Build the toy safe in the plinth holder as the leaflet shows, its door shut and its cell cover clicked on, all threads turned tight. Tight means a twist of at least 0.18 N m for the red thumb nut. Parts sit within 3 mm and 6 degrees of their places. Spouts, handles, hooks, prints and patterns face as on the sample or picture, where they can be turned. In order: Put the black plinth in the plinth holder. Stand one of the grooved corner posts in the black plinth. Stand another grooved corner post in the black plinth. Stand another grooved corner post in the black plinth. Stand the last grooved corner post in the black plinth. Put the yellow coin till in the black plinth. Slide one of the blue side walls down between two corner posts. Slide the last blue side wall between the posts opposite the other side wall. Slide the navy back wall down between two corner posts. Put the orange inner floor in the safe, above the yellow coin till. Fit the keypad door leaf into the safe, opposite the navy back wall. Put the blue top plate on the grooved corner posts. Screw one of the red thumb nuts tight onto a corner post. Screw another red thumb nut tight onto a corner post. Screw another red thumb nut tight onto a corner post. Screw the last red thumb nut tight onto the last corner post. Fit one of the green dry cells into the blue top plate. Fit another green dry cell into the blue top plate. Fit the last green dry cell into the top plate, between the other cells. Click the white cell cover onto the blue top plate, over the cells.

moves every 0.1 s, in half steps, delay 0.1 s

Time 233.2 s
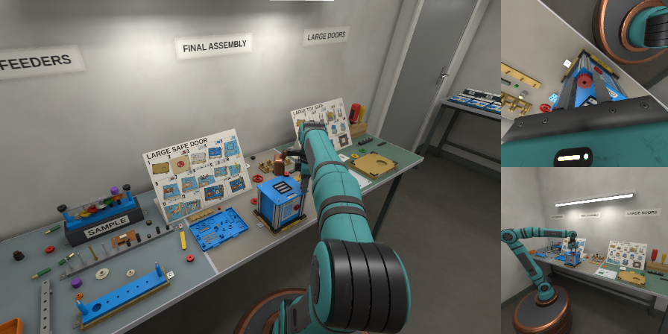C534 R554652439501600500509500400031

R501498499499360501500
R501498499499384501500
R501498499500428500500
hold
hold
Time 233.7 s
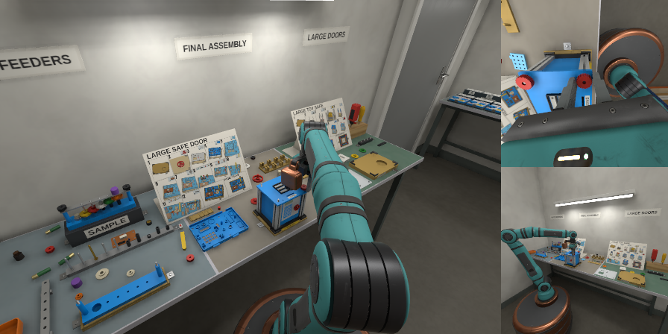C534 R554652439500600500572500430031

R501498499500498500469
hold
hold
hold
R501500499500526500500
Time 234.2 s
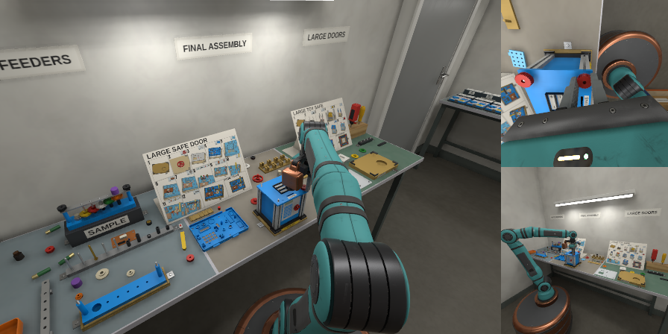C534 R554652439500600500573500432023

R501500499500570500500
R501500499500610500500
R501500499500632500500
R501500499500638500500
R501500499500640500500
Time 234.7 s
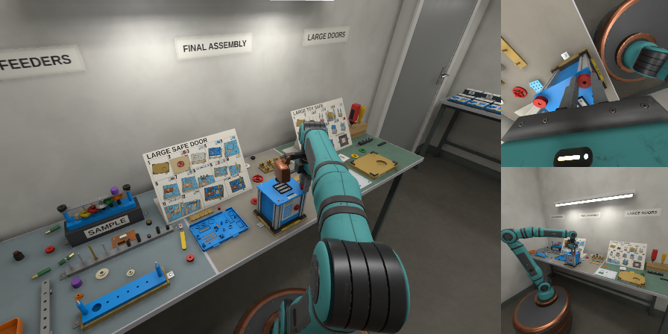C534 R554652439500600500509500400023

R500500500500640500500
R500500500500640500500
R500500500500640500500
R501500499500640500500
R501500499500640500500
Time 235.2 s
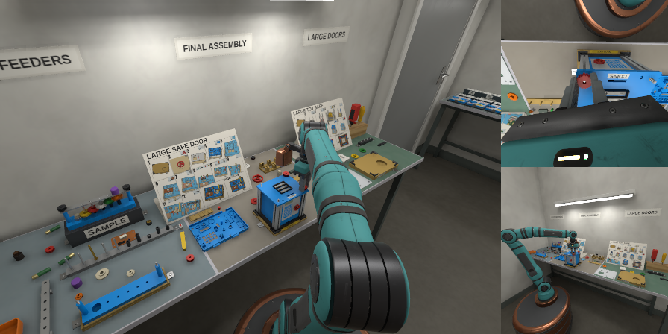C534 R554652439500600500419500442023

R501500499500640500500
R501500499500640500500
R501500499500640500500
R501500499500640500500
R501500499500640500500
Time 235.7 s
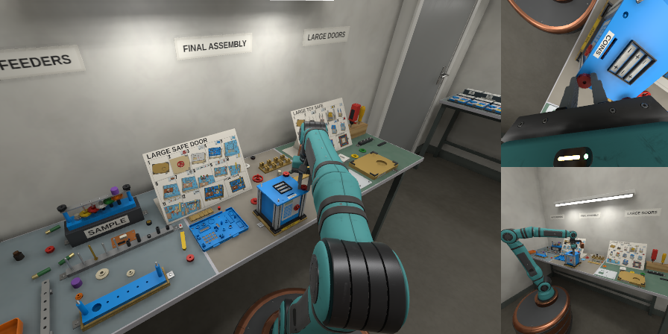C534 R554652439499600500409500541023

R501500499499640499500
R501500499499642499500
R501500499499642499500
R501500499499640499500
R501500499499640499500
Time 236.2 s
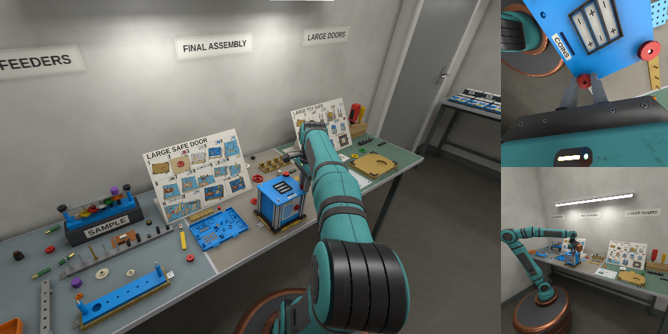C534 R554652439500600500479500598023

R501500499500640500500
R501500499500640500500
R501500499500640500500
R501500499500640500500
R501500499500640500500
